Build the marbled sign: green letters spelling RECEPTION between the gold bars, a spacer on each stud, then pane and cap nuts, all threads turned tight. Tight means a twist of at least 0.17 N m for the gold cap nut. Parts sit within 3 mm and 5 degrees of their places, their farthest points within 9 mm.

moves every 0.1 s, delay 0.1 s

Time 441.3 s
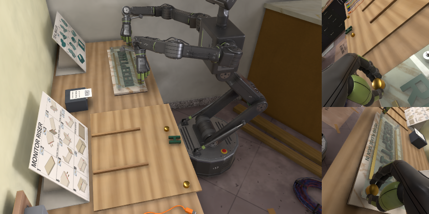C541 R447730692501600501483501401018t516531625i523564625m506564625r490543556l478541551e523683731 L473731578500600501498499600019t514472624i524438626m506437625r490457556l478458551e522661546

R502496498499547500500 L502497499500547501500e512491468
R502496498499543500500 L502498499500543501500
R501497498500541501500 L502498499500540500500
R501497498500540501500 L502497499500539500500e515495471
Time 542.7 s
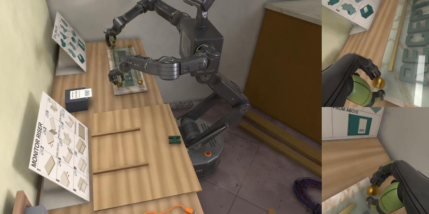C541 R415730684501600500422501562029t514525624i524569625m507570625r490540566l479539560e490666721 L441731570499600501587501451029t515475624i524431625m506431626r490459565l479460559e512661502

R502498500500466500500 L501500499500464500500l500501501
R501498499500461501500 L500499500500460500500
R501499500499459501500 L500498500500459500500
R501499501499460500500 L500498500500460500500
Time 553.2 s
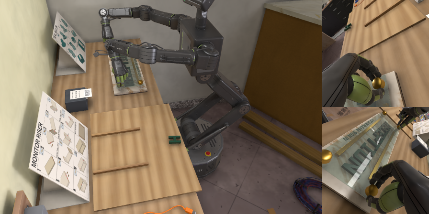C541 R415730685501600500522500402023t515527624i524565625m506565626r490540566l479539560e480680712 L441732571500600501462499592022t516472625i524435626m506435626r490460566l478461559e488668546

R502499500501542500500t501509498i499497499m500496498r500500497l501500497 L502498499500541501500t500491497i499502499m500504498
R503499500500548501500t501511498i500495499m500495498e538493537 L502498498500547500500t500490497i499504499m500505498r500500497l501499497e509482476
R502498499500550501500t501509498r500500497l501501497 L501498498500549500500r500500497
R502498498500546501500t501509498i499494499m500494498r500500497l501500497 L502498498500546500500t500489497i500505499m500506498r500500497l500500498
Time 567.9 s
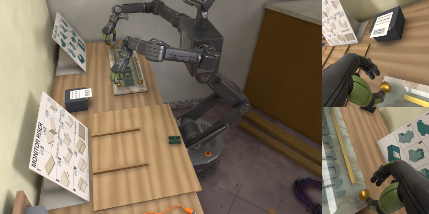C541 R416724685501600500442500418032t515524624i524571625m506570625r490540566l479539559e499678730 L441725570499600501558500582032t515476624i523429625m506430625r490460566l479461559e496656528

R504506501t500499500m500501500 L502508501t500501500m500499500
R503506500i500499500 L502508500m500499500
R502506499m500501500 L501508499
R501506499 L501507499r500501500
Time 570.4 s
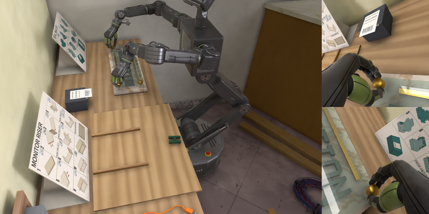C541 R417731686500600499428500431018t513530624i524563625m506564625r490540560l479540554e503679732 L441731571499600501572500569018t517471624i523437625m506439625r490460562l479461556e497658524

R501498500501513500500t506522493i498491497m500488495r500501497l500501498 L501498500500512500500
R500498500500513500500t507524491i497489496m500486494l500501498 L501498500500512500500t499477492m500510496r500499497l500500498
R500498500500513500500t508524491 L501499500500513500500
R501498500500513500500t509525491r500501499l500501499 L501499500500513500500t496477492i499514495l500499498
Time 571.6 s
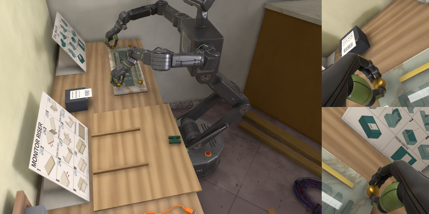C541 R417731685500600500403500476016t509531623i524562625m506563625r490543556l478542551e505679733 L441732570499600500597501524017t520471624i524437625m505441624r490458556l478459551e504658513

R501499500500502499500
Rt516524491
Lt489477492i498513496m500507497
Rt517525491
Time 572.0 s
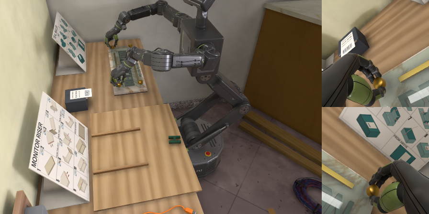C541 R417731686500600500403500477016t510531623i524562625m506563625r490543556l478542551e505679733 L441732571499600500597501523017t520471624i524437625m505441624r490457556l478459551e504658513

hold
R501499501 Lt488478491m501507497
L501499501
Rt517524491
hold
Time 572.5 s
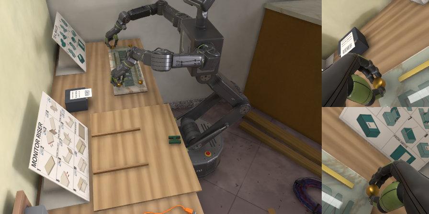C541 R417731686500600500403500477016t510531624i524562625m506563625r490543556l478542551e505679733 L441732571499600501597501523017t518470624i524437625m505441624r490457556l478459551e504658513

hold
Rt509512497i498495498m500493497 Lt494489496i499507498m501504498
R501499501500500500500t499500500i500499500m500499500 L501498501501500500500t501500500i500501500m500501500
R501499501500493500500t500498500i500502500m500502500 L501498501501494500500t500502500i500498500m500498500
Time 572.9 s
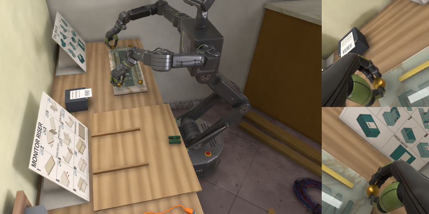C541 R417731686500600500403500477018t510530624i525563625m506564625r490543556l478542551e505679733 L441731571499600501597501523018t519471624i524436625m505441624r490457556l478459551e504658513

R501498500500485500500t500496500i500504500m500504500 L501498502500485500500t500504500i500496500m500495500e493496512
R501499500500475500500t502494500i499506500m500506500r500499502l500499501 L501498502500475500500t499504500i500496500m500495500
R501498500500467500500t503495500i499505500r501496503l501497503 L501498501500467500500e484498528
R500498499500470501500t504497500i499504500m500502500r500499505l500499504 L501499500500469500500t500501500m500499500
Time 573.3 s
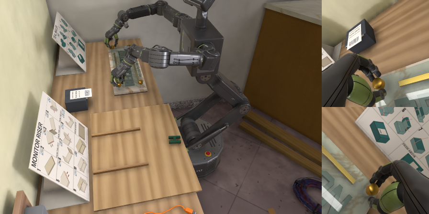C541 R417731686501600500417501445030t512525624i524569625m506570625r490541557l478540552e505680733 L441731572499600501584500554028t519476624i524431626m505435625r490457556l478459551e499657521

R500498499500477501500i499500500r500499504l500499503 L501499499500476500500
R501497498500486501500i500499500m500499500r500501505l500501504 L502499498500486500500
Rl501499504 Lm500501499
Rr500500503l501499504 L502499499500499500500
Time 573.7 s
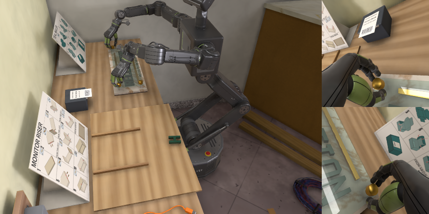C541 R417731686500600500432500427030t514524624i524569625m506569625r490541563l478540557e502680732 L441731572499600501569500572028t519476624i524431626m505435625r490457556l478459551e496658525

Rt501500501r500500502 Lt498500500m500497500r500502504l500500502
Rt501501501i500499501m500497500r500499502 Lt496498500i499503500m502500501r500503509l501502507
Rt501510500i500491500m500495500 Lt497491500i499506500m502503501r500502509l501502508
Rt500506500i500495500m500495500 Lt498496501i500506500r500501506
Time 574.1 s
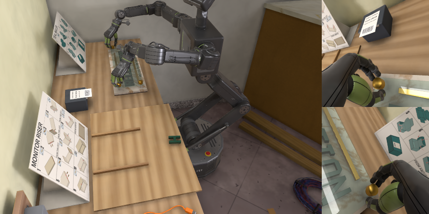C541 R417731686500600500431500427025t515526625i524567626m506566625r490540566l479539560e502680732 L441731572499600501569500572024t515473624i523434626m506434625r490460564l479460557e496658526

Rt500505500i500493500m500495500 L501499499t500496500i500506500m499500500
R502499500500501500500t500502499i499497499m500499499 Lt500493498i500504499m499504499
Rt501514495i499492497m500494497r500500498l500501498 Lt502482494i498508497m499509496r500500497l500500498
Rt502524491i498488495m500490495r500500497l501500497 L501499499500501500500t502477492i498510496m500511495
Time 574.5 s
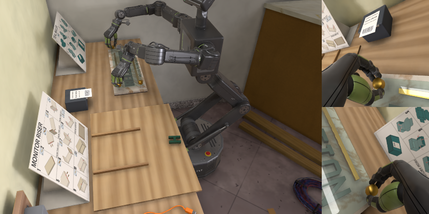C541 R417731686500600500431500428020t515530624i524565626m506565625r490540566l479539559e503680732 L441731572499600501569500572019t515471624i524437626m506436625r490460565l479461559e496658526

R501498499500501500500t503527490i498485495m499487495r500500497l501500497 L501499499500502500500t502481494i499509497m500508497r500500497l501500497
R501498499500503500500i497485495m499487495r500500497l501500497 L501498499500502500500t501481494i499510497m500510497r500500497
R501498499500506500500t503525490m500488495r500500497 L501498499500505500500l501499498
R501498499501509500500t502517494i498489497m500492497r500500497l500500498 L501499499500508500500t501480493i498511497m500510496r500500497l500500498
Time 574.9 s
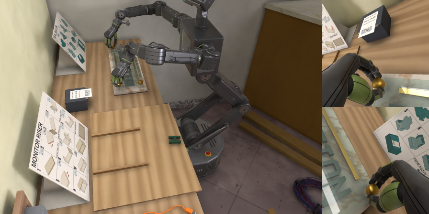C541 R417731686500600499427500431017t514531624i524564625m506563625r490540561l479539555e503680732 L441731572499600501572500569018t516470624i524437625m506437625r490460561l479460556e497658525

R501498499501511500500t503518494r500500497l500500498e503495502 L501499499500509500500t501477492i498512496m500511495l500500498e502500497
R501498500500512500500t504521492i498488496m500490496l500501498 L501499499500509501500t501474490i498514495m500512494r500499497l500500498
R501498500500513500500t506525491i497487496m500489495r500501497l500501498 L501499499500510501500t500472489i498515495l500499498
R501498500500513500500t507526490i497486495m500488495 L501499500500510500500r500499498l500499498
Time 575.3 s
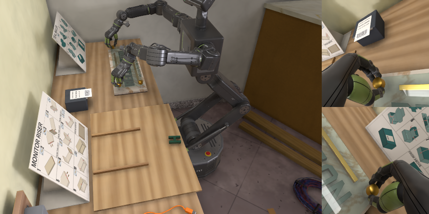C541 R417731686501600500416500445017t512531624i525563625m506564625r490540558l479540553e505679733 L441731571499600501581500558017t517470624i524437625m506438625r490459558l479460553e499658521

R500498500500512500500l500501499 L500499500500510500500m499511495r500499498
R500499500501512500500t509526490r499501499l500501499 L500499500500510500500l500499499e504497494
R500499500501513500500 L501499500500510500500
R500499501500513500500 L501499500500510500500t497473490m500509496r499499499l500499499
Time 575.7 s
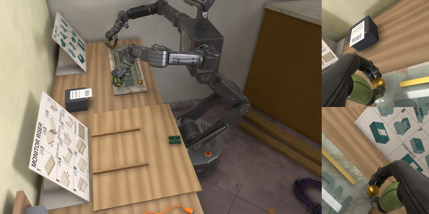C541 R417731686500600500408500461016t510531623i525562625m507564625r490541557l478541551e505679733 L441731571499600501589501546017t520470624i524436626m505439624r490458556l478459551e500657518

R500499501500512500500t513527490r500502499l500501499 L501499501501510500500
R501499501501512500500 L501499501501510500500t495474490r500499499
R501499500501510500500 L501499501500508500500t493475491i497515495m500508497r500499500
R501499500501507499500t515526490 L501499501500506500500
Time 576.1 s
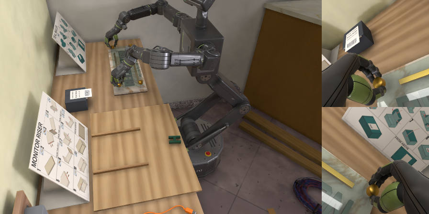C541 R417731686500600500403500476016t509532623i525562625m507564625r490543556l478542551e505679733 L441731571499600501594501535017t521469624i524436626m505440624r490457556l478458551e502658515

Lt492477491m501507497
Rt517525490 Lt491477491i498514495
R501499501500501500500 Lt490478491m501506497
Rt518525490m498488495
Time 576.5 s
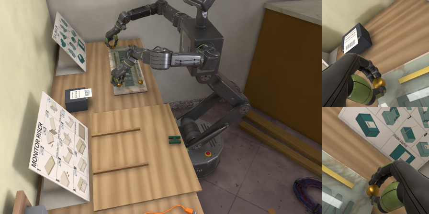C541 R417731686500600500402500479016t509532623i525562625m507564625r490543556l478542551e505679733 L441731571499600501595501533017t521470624i523436626m505440625r490457556l478458551e502658515

Rt514523491i497489496m498489495 Lt496480493i499513496
Rt508510497i498495498m499495498 Lt495491498i500506499m500503499
Rt500499500i500501500m501501500 Lt500501500i500499500m500499500
Rt500497500i500502500m501503500 Lt499503500i499497500m500497500
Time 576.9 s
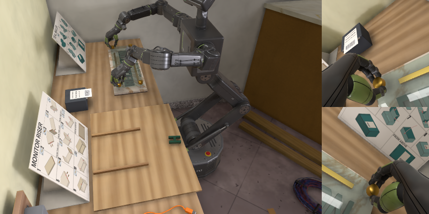C541 R417731686500600500402500479017t509531623i525563625m506564625r490543556l478542551e505679733 L441731571499600501595501532019t521471624i524435626m505439625r490457556l478458551e502658515

Rt500496500i500504500m501505500 Lt499504500i499496500m500495500
Rt503486500i500512500m501513500r500499502l500499501 Lt497512500i500488500m500485500r500501502l500501501
Rt504482501i500521500m500515501r500498506l501498505 Lt496516500i500485500m501477500r500502506l501502505
R501498498t505485501i498514500m499511500r500499504l500498504 Lt496513500i501489499m501483500r500501505l500502504
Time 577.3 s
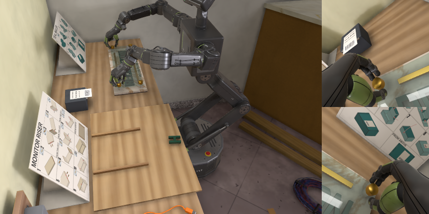C541 R417731686501600500402500480043t511519624i526576625m507577625r490542558l478541552e505679733 L441731572499600501595501532044t519482625i523423626m505423625r490458558l478459553e502658515

Rt505489501i498506500m499505500r500497504l501498506 Lt497506500m501494500r500501503l501502504
Rt503496500r500498504 Lt498502500r500500502l501502503
Rt501500500i500499500l501500504 Lm500502500r500500502l501501503
Rt500502500r500500502l500500502 Lt499500500r500500502
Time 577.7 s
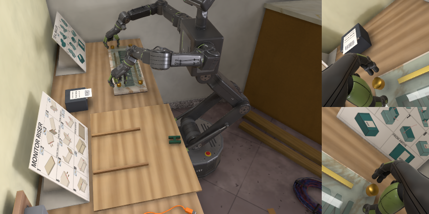C541 R417731686501600500402500480056t515510624i524582625m506582625r490539564l479539559e505678733 L441731571499600501595500532056t516488624i524418625m506418625r490459563l479462558e502658515

Rr500500502 Lr500500502
R501497500 L501497499r500500502l500500501
R501494500r500501501 L501495499
R501487499 L501488499r500501501l500499501
R502479499 L501479500r500501501
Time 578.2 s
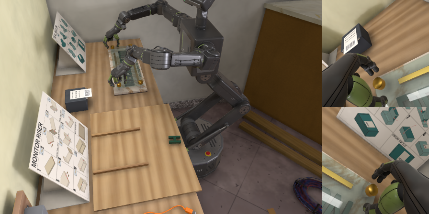C541 R417730686501600500402501480055t515511624i524582625m506582625r490540566l478539559e505678733 L441730571499600501595500532055t515488624i524418625m506418625r490459565l479462559e503657514

R505472500 L504472500e507484500
R509467501 L510468501e509482499
R517465503 L518466503e512481496
R525465504 L525466504e514480496
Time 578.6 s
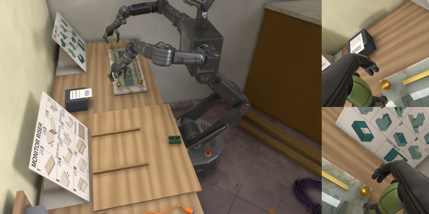C541 R420718687500600500402500480055t515511624i524582625m506582625r490540566l478539559e508676735 L444718572499600501595501532055t515488624i524418625m506418625r490460566l479461559e507649513

R526471505 L525472504e512483497
R520478503 L520479503e509487498
R511487501 L511487501
R504495500 L504495500
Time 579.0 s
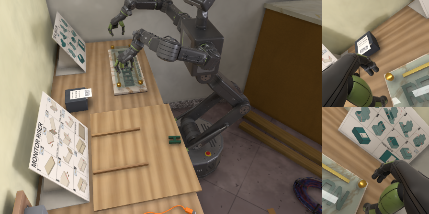C541 R429707689500600500402500480055t515511624i524582625m506582625r490540566l478539559e513676737 L453707574499600501595501532055t515488624i524418625m506418625r490460566l479461559e511643512

hold
R501499499
hold
hold
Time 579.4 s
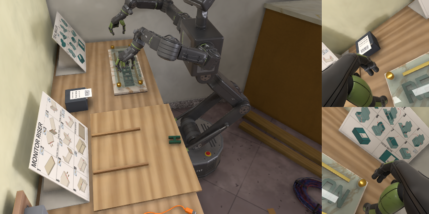C541 R429706689501600500402500480055t515511624i524582625m506582625r490540566l478539559e514676737 L453706574499600501595500532055t515488624i524418625m506418625r490460566l479461559e511643512

hold
R501498498
hold
hold
hold
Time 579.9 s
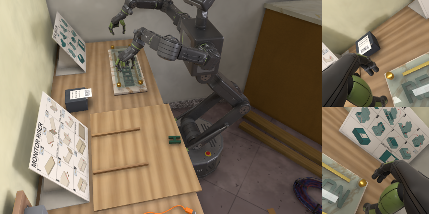C541 R429706688501600500402501480055t515511624i524582625m506582625r490540566l478539559e513676737 L453706574499600501595500532055t515488624i524418625m506418625r490460566l479461559e511643512

hold
hold
hold
hold
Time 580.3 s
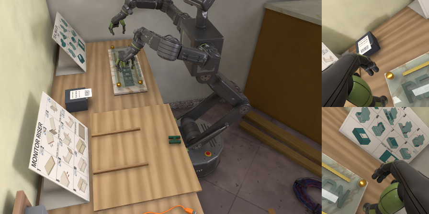C541 R429706688501600500402500480055t515511624i524582625m506582625r490540566l478539559e513676737 L453706574499600501595500532055t515488624i524418625m506418625r490460566l479461559e511643512

hold
hold
hold
hold
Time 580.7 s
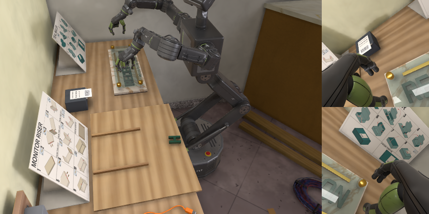C541 R429706688501600500402501480055t515511624i524582625m506582625r490540566l478539559e513676737 L453706574499600501595500532055t515488624i524418625m506418625r490460566l479461559e511643512

done
